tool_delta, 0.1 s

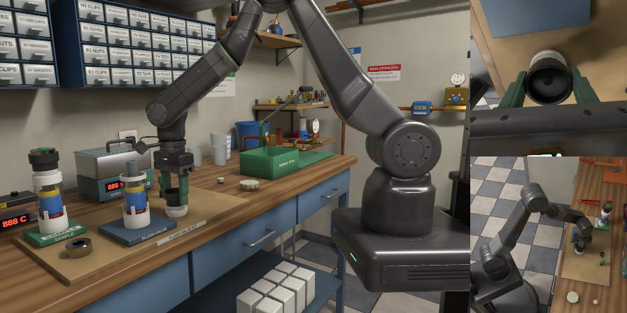R -163 263 802, 0 100 0, -74 0 67, 57. Base. Camera 321, -1 19 98, 100 3 0

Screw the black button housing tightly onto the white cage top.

R500499506500499501489
